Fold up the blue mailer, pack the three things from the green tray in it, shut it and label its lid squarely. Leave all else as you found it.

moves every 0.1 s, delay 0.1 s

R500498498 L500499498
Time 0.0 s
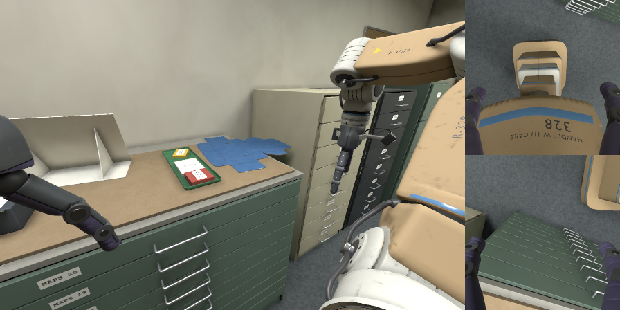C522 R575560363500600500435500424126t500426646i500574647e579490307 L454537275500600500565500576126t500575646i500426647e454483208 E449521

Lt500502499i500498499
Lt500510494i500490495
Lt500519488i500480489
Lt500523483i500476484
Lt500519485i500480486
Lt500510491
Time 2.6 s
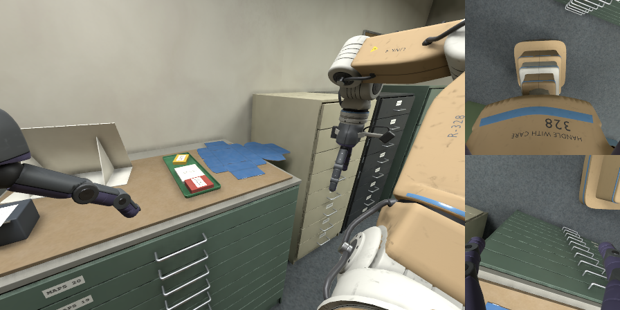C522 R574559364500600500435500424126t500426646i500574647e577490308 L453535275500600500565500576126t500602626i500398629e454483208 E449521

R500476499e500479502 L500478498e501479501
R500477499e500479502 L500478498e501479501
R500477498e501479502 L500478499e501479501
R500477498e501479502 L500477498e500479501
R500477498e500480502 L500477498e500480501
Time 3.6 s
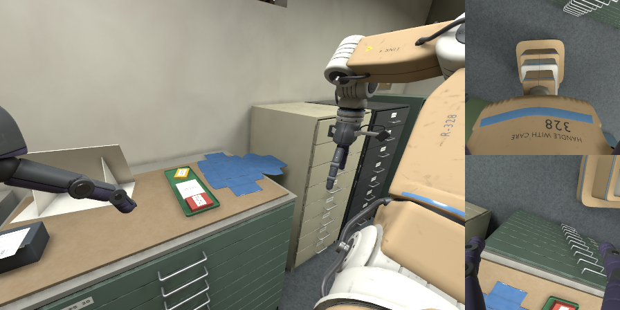C522 R573559365500600500435500424126t500426646i500574647e576490310 L452536277500600500565500576126t500602626i500398629e452483209 E449521

R500478498e501480502 L500479498e500480502
R500478498e501480502 L500478498e500480502
R500479498e501480502 L501479498e500480502
R500483498e504482502 L500483498e499480501
R500488498e504487503 L500488498e499484501
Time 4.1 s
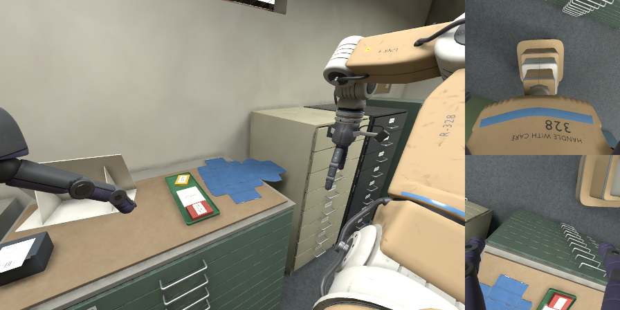C522 R573560365500600500435500424126t500426646i500574647e577490310 L451537277500600500565500576126t500602626i500398629e451483209 E449521

hold
hold
hold
R500497498
hold
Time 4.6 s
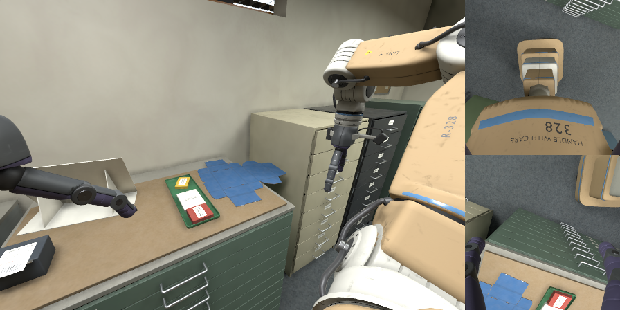C522 R573561365500600500435500424126t500426646i500574647e578491310 L451537277500600500565500576126t500602626i500398629e451483209 E449521

hold
R501500498500501501500
R503506497499503502500
R505515495498505503500
R506526493496507505500
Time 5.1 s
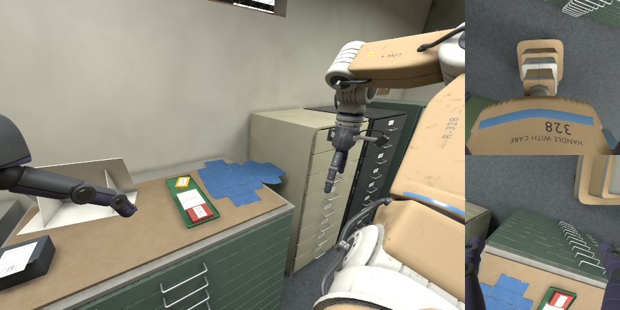C522 R573563365498600499433498426126t500426646i500574647e579492310 L451537277500600500565500576126t500602626i500398629e451483209 E449521

R505535491495509508500
R500543490493511509500
R492551488491511510500
R481556486489510510500
R468560484488509510500e520551521
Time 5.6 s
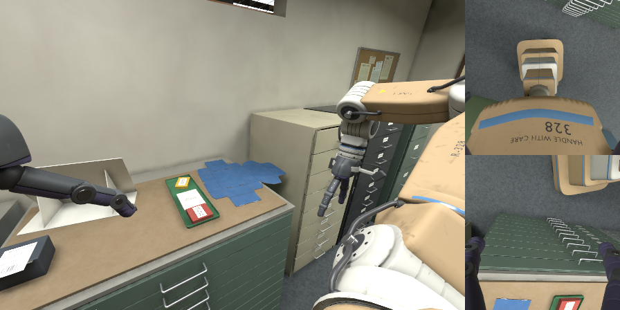C522 R570589360479597486422475442126t500426646i500574647e594511316 L451537277500600500565500576126t500602626i500398629e451483209 E449521

R454559482488506510500e514557525
R439555480488503509500e504559529
R430546479489500508500e491554532
R419537475490498506500e479551536
R417524474494495504500e470541536
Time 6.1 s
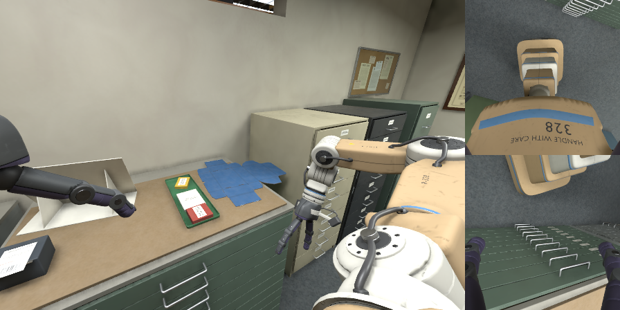C522 R537616350465588467425452454126t500426646i500574647e594540331 L451537277500600500565500576126t500602626i500398629e451482208 E449521

R416513472497493503500e460532536
R422503472500492502500e455521533
R428496472503491500500e450510531
R438491473507492499500e448495525 Le502502503
R446486477510493498500e449484521
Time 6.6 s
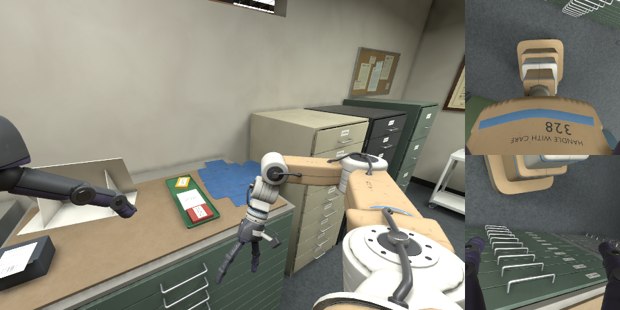C522 R497619337470588463434453442126t500426646i500574647e570548349 L451537277500600500565500576126t500602626i500398629e451482208 E449521

R458484481512494498500e454478514
R466484484513495498500e456473508
R474485489513497498500e463473504
R480486493512498499500e470474500
R486487496511499499500e475475497
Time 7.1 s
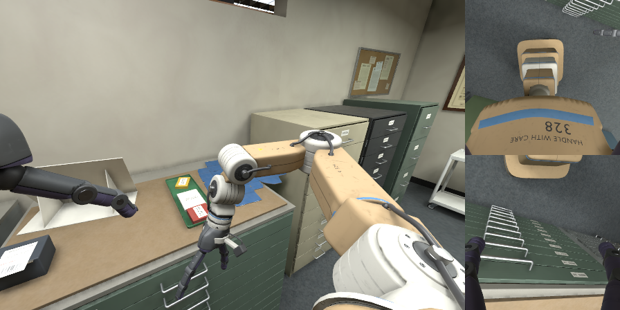C522 R480612331476595482437471428126t500426646i500574647e548535353 L452537277500600500565500576126t500602626i500398629e452483209 E449521

R491490497509500499500e481479496
R494492498507500500500e486485496
R496494499504500500500e492491498
R499497499502500500500
hold
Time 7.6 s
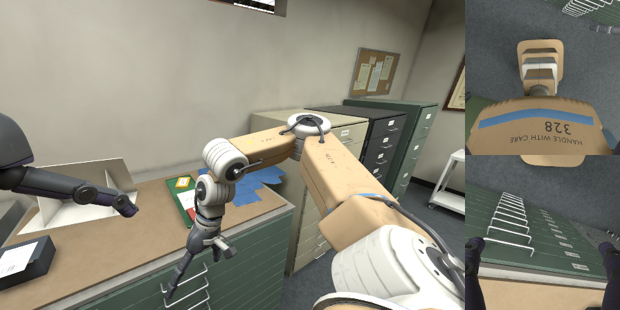C522 R477609331477597492436479426126t500426646i500574647e542528352 L452538277500600500565500576126t500602626i500398629e452483209 E449521

hold
R500498498
hold
hold
R500498498
R500497497
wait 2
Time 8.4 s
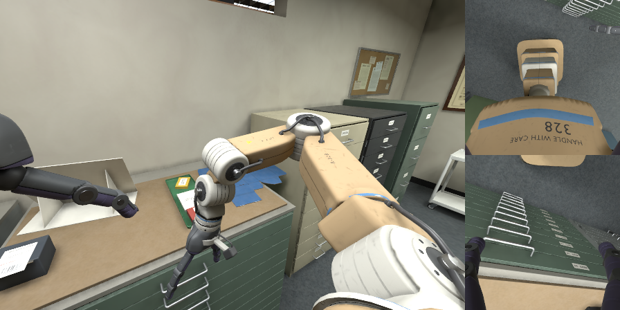C522 R477609331477597492436479426126t500426646i500574647e542528352 L452538277500600500565500576126t500602626i500398629e452483209 E449521

hold
B501498499
B502494498
B505487495
B507480492
B510473490
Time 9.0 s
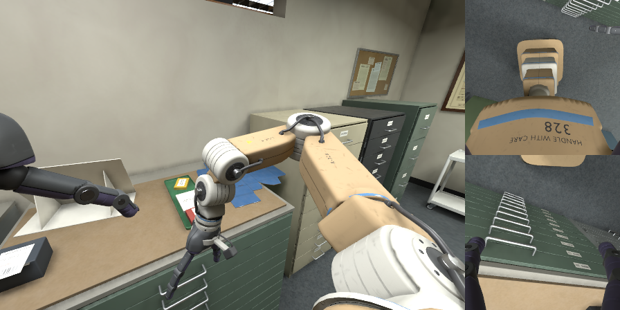C522 R477609332477597492436479426126t500426646i500574647e544528354 L452538277500600500565500576126t500602626i500398629e453483212 E449521

B512466488
B514461485
B516455483
B519448480
B520443478
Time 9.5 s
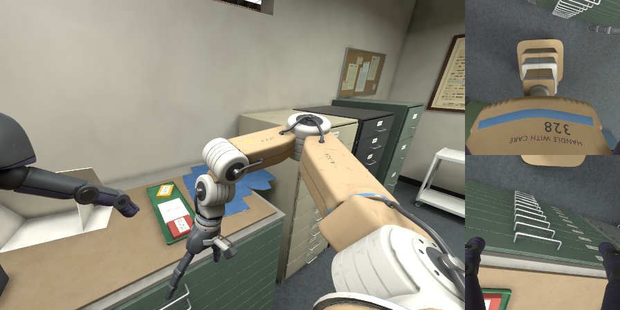C522 R477609331477597492436479426126t500426646i500574647e545528355 L452538277500600500565500576126t500602626i500398629e453483213 E449521

R501499500 B521439477
B522435476
B524433475
B524433474
B524430474
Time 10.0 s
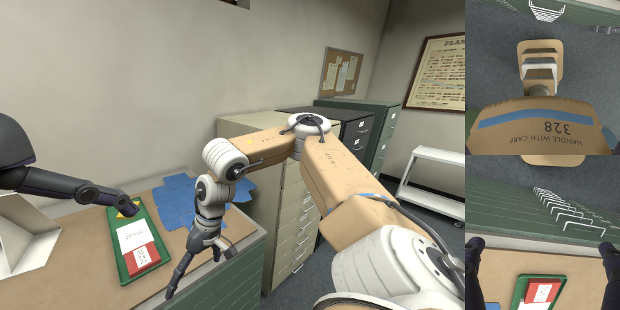C522 R477609331477597492436479426126t500426646i500574647e545528355 L452538277500600500565500576126t500602626i500398629e453483213 E449521

B524428473
B525429473
B525430474
B524432475
B522435476
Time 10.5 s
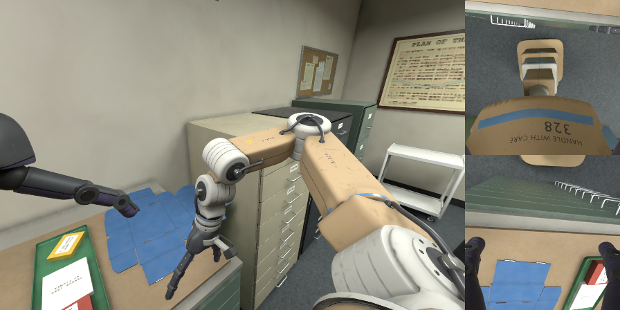C522 R477609331477597492436479426126t500426646i500574647e545528354 L452538277500600499565500576126t500602626i500398629e453483212 E449521

B521438476
B520441477
B519446479
B517453482
B516456484
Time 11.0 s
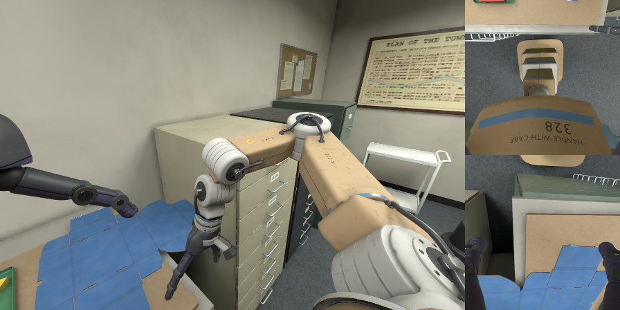C522 R477609330477597492436479426126t500426646i500574647e542528351 L452538277500600499565500576126t500602626i500398629e452482208 E449521

B513463487
B511470489
B509476491
B506482493
B504490496
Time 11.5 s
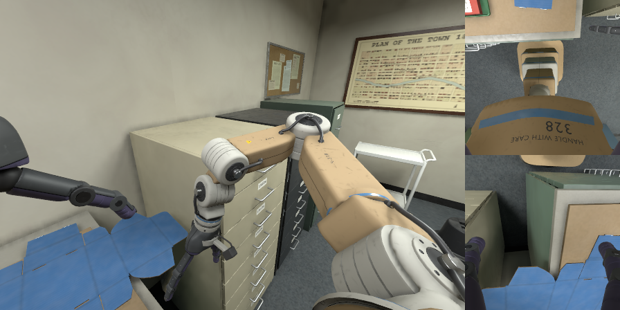C522 R477609330477597492436479426126t500426646i500574647e541527351 L452537276500600500565500576126t500602626i500398629e451482207 E449521

hold
hold
hold
hold
hold
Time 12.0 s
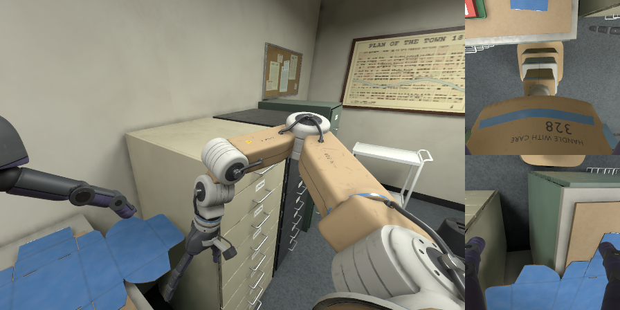C522 R477609331477597492436479426126t500426646i500574647e542528352 L452537277500600500565500576126t500602626i500398629e452483209 E449521

hold
hold
hold
E505502
E525512
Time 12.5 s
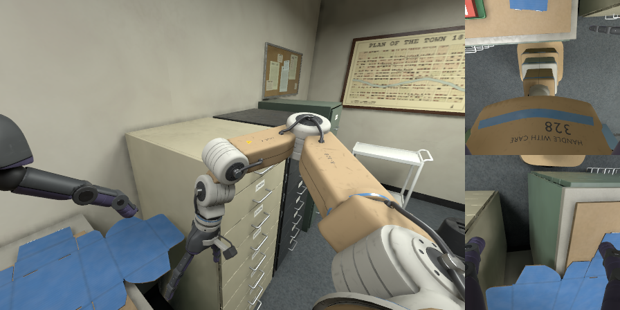C522 R477609331477597492436479426126t500426646i500574647e542528352 L452538277500600500565500576126t500602626i500398629e452483209 E449521

E556527
E590544
E618557
E632564
E631563
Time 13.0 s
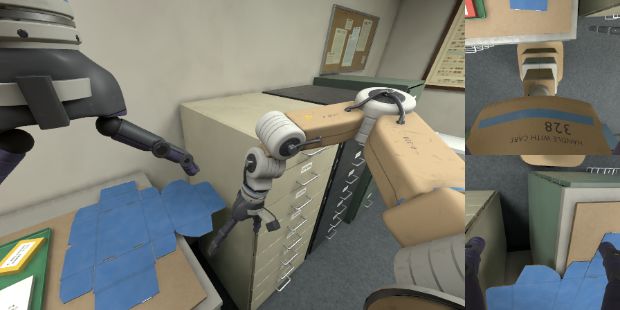C532 R517605332476597501413479455126t500426646i500574647e585524327 L474534292500600500589500546126t500602626i500398629e448479228 E471532

E612554
E581539
hold
hold
hold
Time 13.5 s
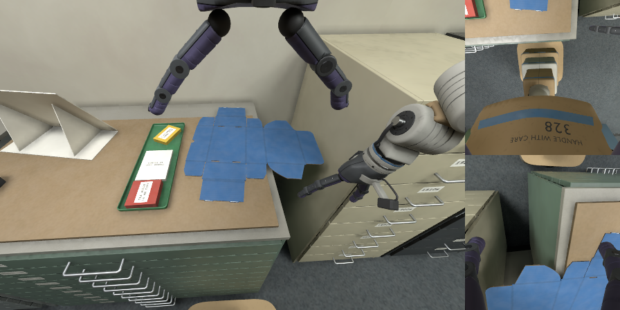C546 R563600313479597512402479501126t500426646i500574647e621519277 L506529298500600500600500499126t500602626i500398629e454474254 E499545

hold
hold
hold
hold
Rt500502501i500497501 L484515505503483500500t500499500i500501500
Rt500508503i500487504 L470531511505465499500
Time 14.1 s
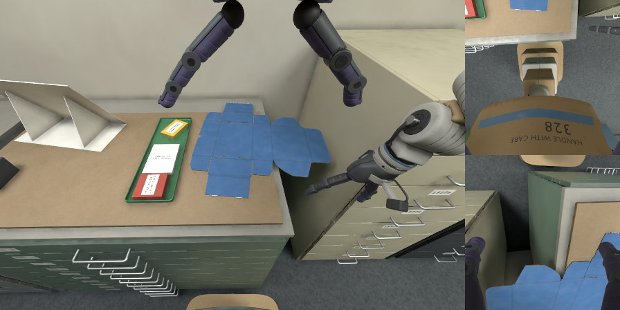C546 R564600312480597513402479502126t500426646i500574647e622519275 L506529298500600500600500500126t500602626i500398629e454474254 E500546

Rt500505500i500495500 L463538514507457498500t500497502i500504503e474494508
L463538514507457497500t500499500i500501500e471499521
Rt500500498i500502498 L462539515507456497500t500499501e467505531
Rt500502499i500499499 L462538515508457496500t500499502i500501501e467508532
Rt500504499i500497499 L462538514508457495500t500499501i500499499e468510528
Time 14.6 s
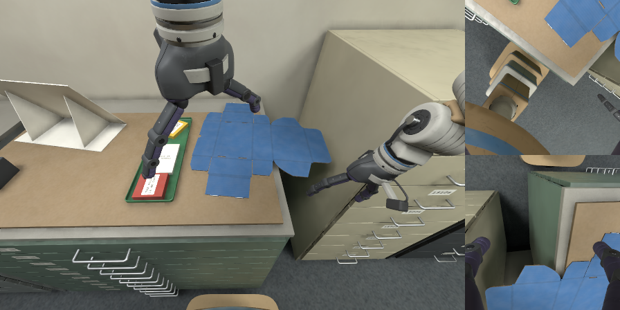C546 R564600312480597513402479502119t500431646i500567647e622519275 L488550307501599511572492569126t500600627i500402631e440472262 E500546

Rt500505500i500497500 L462539514507457494500t500499502i500499500e471511525
Rt500504500i500496500 L463538513507457493500i500501500
Rt500503500i500496500 L464537513507458492500t500499500i500501501
Rt500502500 L464538514507458490500t500499501
Rt500508500i500496500 L463539515507458489500t500498501i500501501
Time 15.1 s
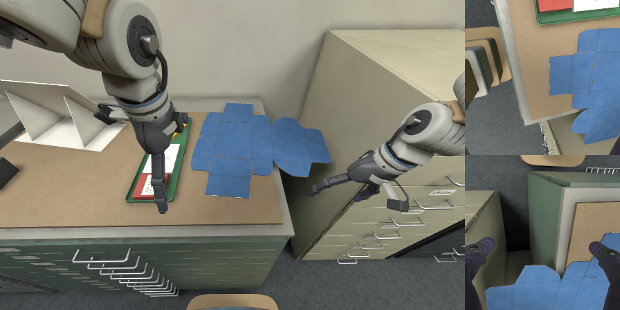C546 R564600312479597513402479502106t500438646i500561647e622519275 L468573317500597525493475597126t500598629i500402632e421481278 E500546

Rt500503500i500496500 L463538514507459488500e478520520
Rt500507500i500496500 L463538513508459487500i500499499e478522518
Rt500501500i500496500 L464537513508460486500t500496503i500503502e475528520
Rt500507500i500496500 L463539514507459485500t500499501i500502501e467541524
Rt500506500i500496500 L464538515507460484500t500497502i500506504e460551523
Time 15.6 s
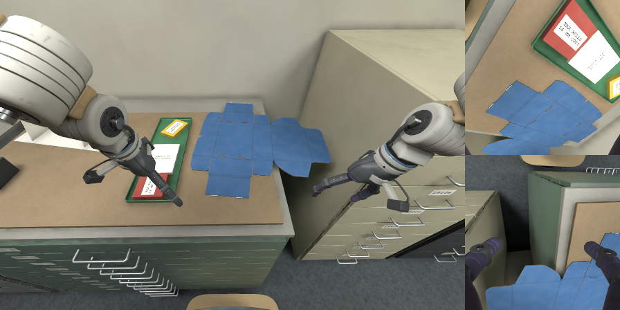C546 R564600312479597513402479502095t500445646i500556647e622519275 L451591325501593536430475567126t500595632i500403633e411490286 E500546

R499499499t500507500i500491500 L463539515507460483500t500500501i500502500e459554516
Rt500501500 L463539515508460482500t500497502i500503502e458555508
Rt500509500i500479499 L465536513507464483500t500501500i500499499
Rt500499500i500497500 L477522507505477489500
Rt500501500 L491507502503491496500
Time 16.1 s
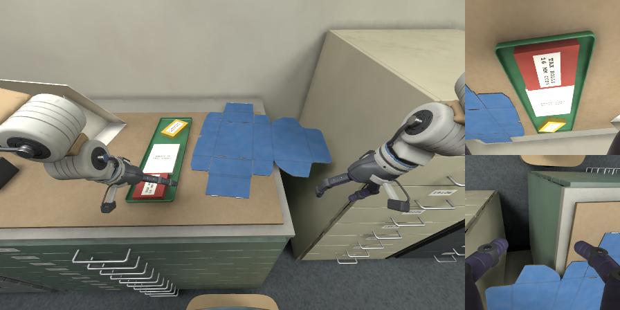C546 R565600312480597513402479502070t500454646i500541647e623519275 L433611333501589545400498504126t500594633i500407634e391516293 E500546

Rt500499500i500500499
Rt500501500i500504500
hold
Ri500504500
L500498499
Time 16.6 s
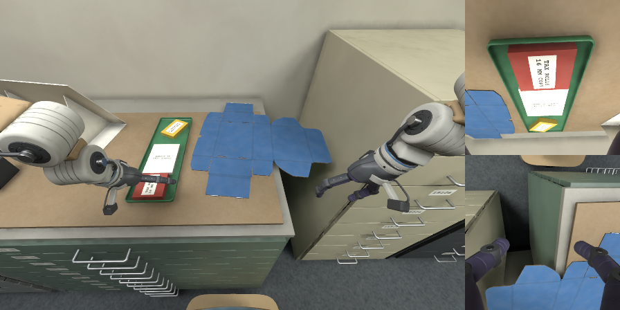C546 R565600312480597513402479502075t500453646i500545647e622519275 L433612333500588547400500501126t500595633i500406634e389519293 E500546

R500499499 L500497499
hold
hold
hold
L500510503t500499500e499515504
L500522507t500499501i500501501e497528506
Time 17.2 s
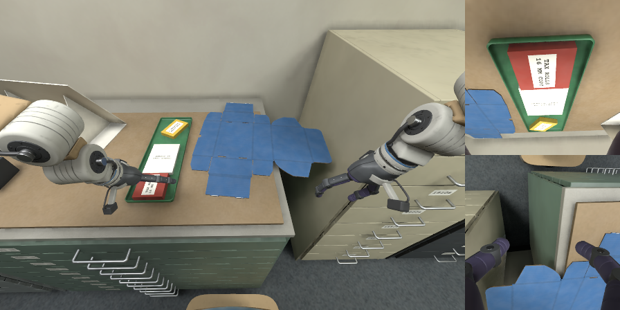C546 R565600312480597513402479502076t500453646i500546646e623519275 L433612334500588547400500501126t500595633i500406634e388521293 E500546

L500528508i500501500e500528507
L500526508
L500521506
L500517503
L499515502i500499500
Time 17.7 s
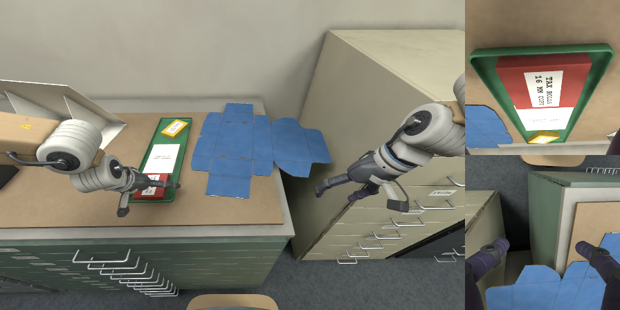C546 R565600312480597513402479502076t500453646i500546646e623519275 L433626338500588547400500501126t500594634i500408634e389532296 E500546

L499513502
L500508501
L500501500
hold
Lt500491506i500505503
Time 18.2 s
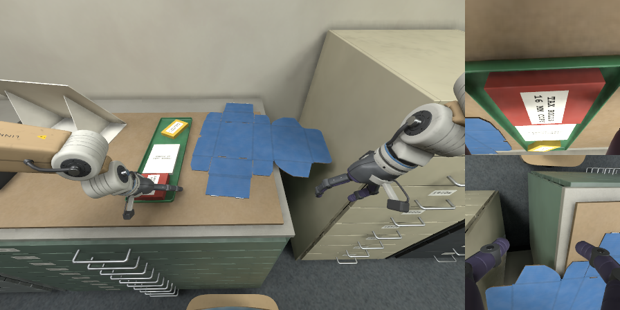C546 R565600312480597513402479502076t500453646i500546646e623519275 L433630339500588547400500501126t500594634i500407634e390535296 E500546

Lt500486510i500511508
Lt500491506i500511507
Lt500495503i500506504
Lt500498501
Lt500492504i500511505
Lt500485506i500521508
Lt500481507i500527509
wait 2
Rt500502500i500496500 L496500504
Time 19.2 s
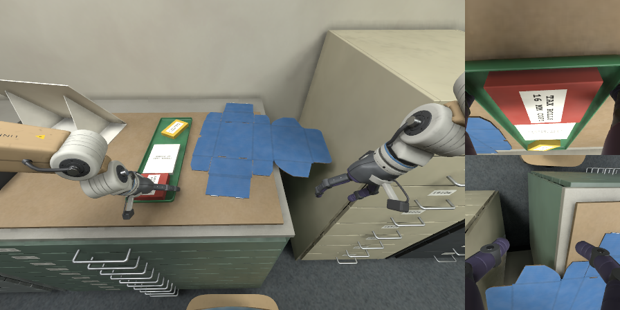C546 R565600312480597513402479502076t500453646i500546646e623519275 L433630339500588547400500501126t500583641i500416640e389535296 E500546

Rt500506500i500490500 L492500510
Rt500503500i500495500 L487499517
Rt500508499i500488499 L482499523e491507494
Rt500501500i500501500 L478499528
Rt500504499i500495499 L475499531
